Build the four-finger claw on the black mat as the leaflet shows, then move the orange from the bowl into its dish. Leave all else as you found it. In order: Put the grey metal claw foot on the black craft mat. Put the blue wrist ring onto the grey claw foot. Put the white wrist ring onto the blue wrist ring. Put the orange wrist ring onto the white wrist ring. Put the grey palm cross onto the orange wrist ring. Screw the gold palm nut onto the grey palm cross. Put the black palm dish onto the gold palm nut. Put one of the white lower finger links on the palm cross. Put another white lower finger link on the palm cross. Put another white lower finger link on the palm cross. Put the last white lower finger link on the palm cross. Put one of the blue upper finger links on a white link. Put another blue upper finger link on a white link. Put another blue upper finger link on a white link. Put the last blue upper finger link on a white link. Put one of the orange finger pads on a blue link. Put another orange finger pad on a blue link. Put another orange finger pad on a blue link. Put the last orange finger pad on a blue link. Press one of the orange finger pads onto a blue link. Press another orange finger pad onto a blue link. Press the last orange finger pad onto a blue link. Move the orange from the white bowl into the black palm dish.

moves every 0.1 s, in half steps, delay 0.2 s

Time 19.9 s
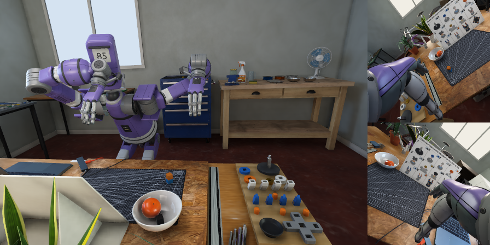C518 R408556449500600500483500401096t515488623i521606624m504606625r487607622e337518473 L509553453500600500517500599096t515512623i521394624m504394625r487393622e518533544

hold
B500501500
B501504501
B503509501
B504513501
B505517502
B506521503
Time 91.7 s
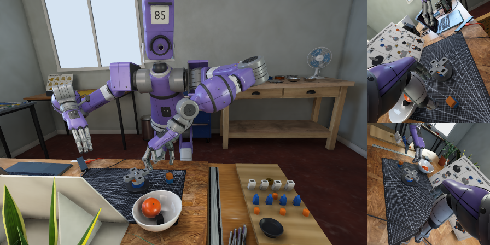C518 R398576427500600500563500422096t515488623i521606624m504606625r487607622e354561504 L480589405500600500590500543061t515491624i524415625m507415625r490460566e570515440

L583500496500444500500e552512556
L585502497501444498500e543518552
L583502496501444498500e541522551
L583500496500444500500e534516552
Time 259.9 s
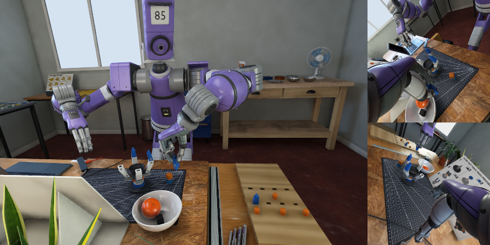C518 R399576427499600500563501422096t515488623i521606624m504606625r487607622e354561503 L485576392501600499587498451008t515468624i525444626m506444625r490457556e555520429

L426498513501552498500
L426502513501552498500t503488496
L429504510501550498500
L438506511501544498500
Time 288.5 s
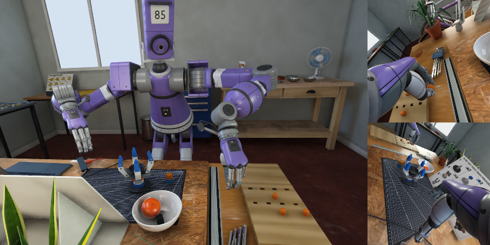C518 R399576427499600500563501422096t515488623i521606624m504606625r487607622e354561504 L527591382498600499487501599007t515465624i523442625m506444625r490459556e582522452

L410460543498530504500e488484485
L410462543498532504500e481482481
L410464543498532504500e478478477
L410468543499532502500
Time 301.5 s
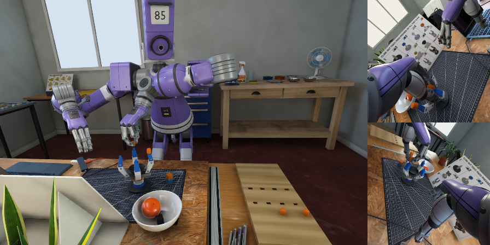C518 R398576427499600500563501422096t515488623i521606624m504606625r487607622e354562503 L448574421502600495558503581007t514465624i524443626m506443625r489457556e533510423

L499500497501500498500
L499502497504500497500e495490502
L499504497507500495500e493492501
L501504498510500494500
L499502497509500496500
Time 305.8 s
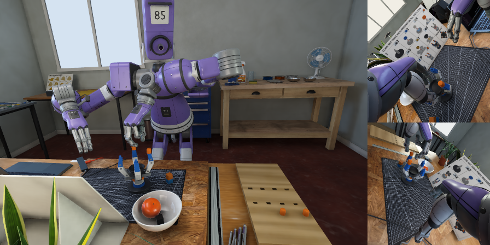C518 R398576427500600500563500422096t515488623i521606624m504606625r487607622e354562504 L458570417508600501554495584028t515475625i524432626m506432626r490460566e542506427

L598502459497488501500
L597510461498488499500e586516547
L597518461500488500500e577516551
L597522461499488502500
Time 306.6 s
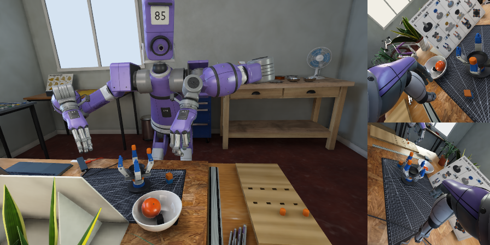C518 R399576427500600500563500422096t515488623i521606624m504606625r487607622e354562503 L500575398504600501539497592028t515475625i524432626m506432626r490460566e578516448

L593528460499488502500
L595532461499488502500
L595532461499490502500
L595532461499488502500e517514532
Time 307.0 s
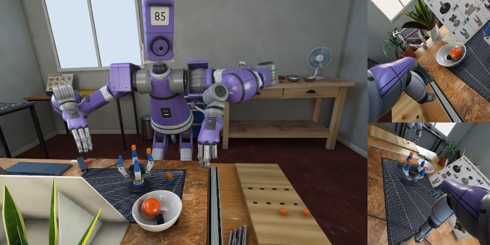C518 R399576427499600500563500422096t515488623i521606624m504606625r487607622e354562503 L521581389504600501530498595028t515475625i524432626m506432626r490460566e586521458

L593534460499488502500e513506523
L593536460497488501500
L592536462498488499500
L592536462500488500500
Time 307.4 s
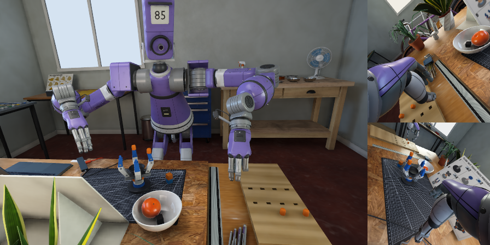C518 R398576427499600500563501422096t515488623i521606624m504606625r487607622e354562504 L542589380502600501522499598028t515475625i524432626m506432626r490460566e589523463

L589538463499490502500
L587536464497490501500
L577532468497490501500
L560526475499492502500e492502485
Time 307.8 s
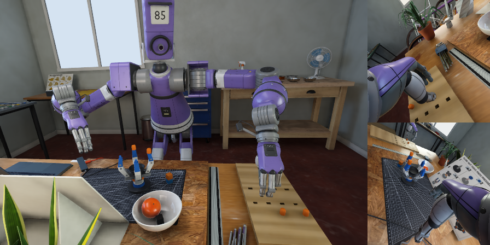C518 R399576427499600500563500422096t515488623i521606624m504606625r487607622e354562504 L561597372501600501514499599028t515475625i524432626m506432626r490460566e589526463

L541518483500494500500
L521508491
L508504497
hold
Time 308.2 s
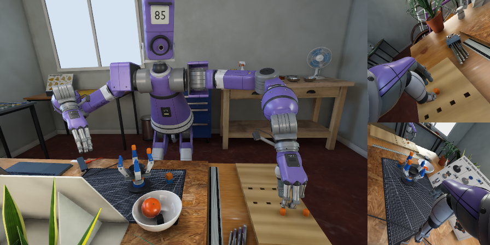C518 R398576427499600500563501422096t515488623i521606624m504606625r487607622e354562503 L571601368500600501510499600028t515475625i524432626m506432626r490460566e588527460

hold
L498506499
L498512499
L498522499499500502500
L497530501
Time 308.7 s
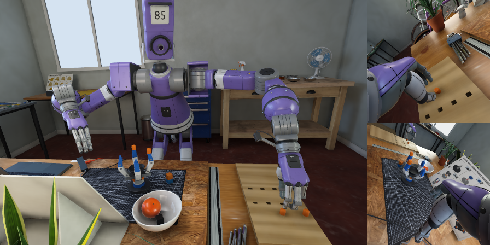C518 R398576427499600500563501422096t515488623i521606624m504606625r487607622e354562503 L571602368501600501510499600028t515475625i524432626m506432626r490460566e587527459

L497530501
L498528499
L500520500
L500510500
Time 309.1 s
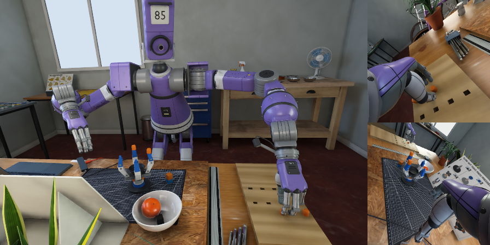C518 R398576427499600500563501422096t515488623i521606624m504606625r487607622e354562503 L570608368500600500510500600028t515475625i524432626m506432626r490460566e586529458

L500504500498500499500
hold
hold
hold
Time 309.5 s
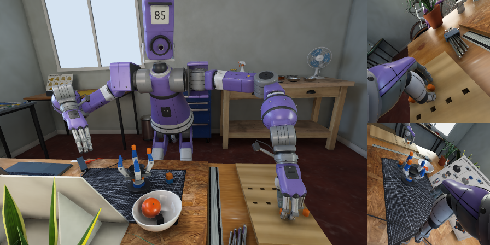C518 R398576427499600500563501422096t515488623i521606624m504606625r487607622e354562503 L570611367500600500510500600028t515475625i524432626m506432626r490460566e586530458

Lt500494500i500507500m500506500
hold
Li500507500m501506500
Lt500495500i500508500m501506500
Lt500495500i500507500m500506500
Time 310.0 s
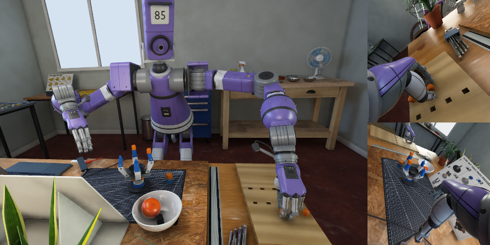C518 R398576427499600500563501422096t515488623i521606624m504606625r487607622e354562503 L570611367500600499510500600017t515470625i524438626m506437626r490460566e586530458

Lt500495500i500508499m500506500
Lt500500499i500503499m500506500
Lt501494498i499505498m500502498
Lt501489497i498506498m499503498r500500498
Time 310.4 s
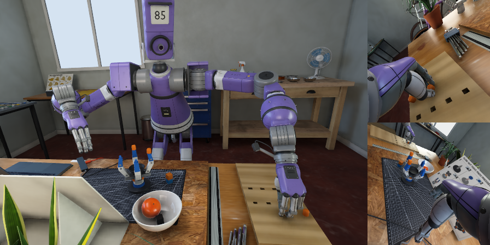C518 R398576427499600500563501422096t515488623i521606624m504606625r487607622e354562503 L570610367500600499510501600009t515468625i524444626m507443626r490460566e586530458

Lt502486496m499502497r500500497
L500498500m500504498
L500492500i499507498r500500497
L496484500500502500500t502490497i498508497r500500497
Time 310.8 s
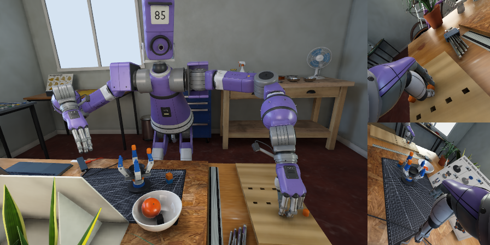C518 R398576427499600500563501422096t515488623i521606624m504606625r487607622e354562503 L570610367500600500510500600007t514466624i524444626m506444625r490460563e586530458

L485474503
L469466508502504501500m499505498r500499497
L449458512502506501500
L431456516502510501500t503489497r500499497
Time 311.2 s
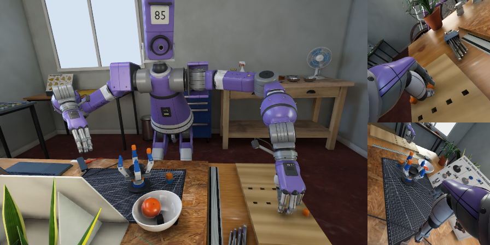C518 R399576427499600500563501422096t515488623i521606624m504606625r487607622e354562503 L568606368500600500511500599006t514465624i524445626m507444625r490460560e587528459

L418458518502512501500i498508497e499480497
L410462521502512501500r500499498
L405462522502512501500
L405464522502512501500
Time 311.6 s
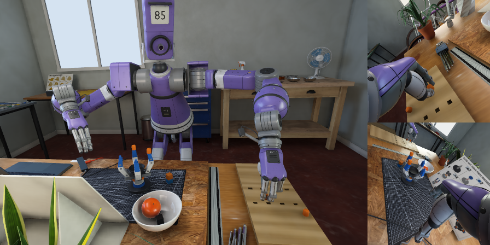C518 R398576427499600500563501422096t515488623i521606624m504606625r487607622e354561504 L552597372500600500518500598006t514465624i524445626m506444625r490458557e587525460

L403464522502514501500
L403468522504514502500e482482470
L402468523502512501500e478480468
L402466523502512501500e474482464
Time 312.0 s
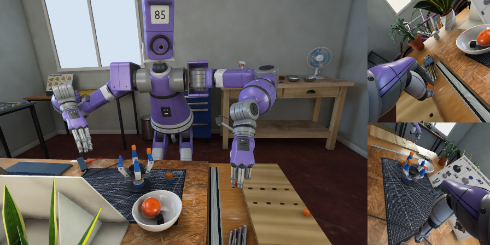C518 R398576427499600500563501422096t515488623i521606624m504606625r487607622e354561504 L531589377500600501528499596006t514466624i524445626m506444625r490458556e585522455

L405470522504514502500e470484462
L400472522504514502500e465480459
L403474522502512501500e460482456
L400474522501512503500e455482456
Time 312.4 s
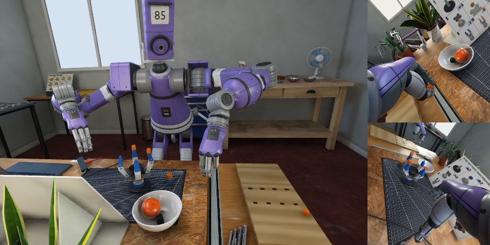C518 R398576427499600500563501422096t515488623i521606624m504606625r487607622e354562503 L510582383499600503537497593006t514466624i524445626m506444625r490458556e578518447

L402476523501514503500e452484457
L402478523502514501500e448484457
L402480523502514501500e437480456
L400482522501512503500
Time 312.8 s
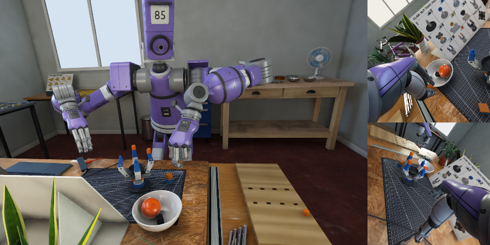C518 R398576427499600500563501422096t515488623i521606624m504606625r487607622e354561504 L488576388499600504546497589006t514466624i524445626m506444625r490458556e567514437

L402484523501512503500
L410490521501512503500
L425498517502510501500e441490474
L448504513502508501500e457496482
